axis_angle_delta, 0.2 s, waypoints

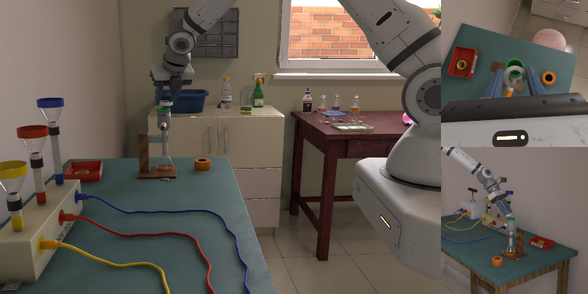R 646 -387 244, 32 -53 -79, -86 -51 -1, 40. Camera 420 706 398, 5 -96 -26, -100 -6 1

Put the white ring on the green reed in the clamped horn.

position: 0.9 -1.7 -0.4; gripper: 3.7
